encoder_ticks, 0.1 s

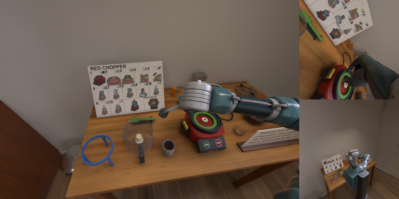R joints 92 65 -86 135 51 -98 55, 454 -239 164, -1 -43 -90, 100 3 -2, 4, tips 16 33 124, 16 61 126, 6 44 74, -10 41 66, -21 39 59. Torso joints 685. Base. Camera 135 -15 554, 74 -11 -67, -15 -99 0
3090,2785,1064,3583,2632,930,2675,4,16,33,124,16,61,126,6,44,74,-10,41,66,-21,39,59,685,0,0,2048

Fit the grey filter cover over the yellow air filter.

3089,2790,1063,3580,2631,937,2671,5,15,33,124,16,61,126,6,44,74,-10,41,67,-21,39,59,685,8,-18,2046
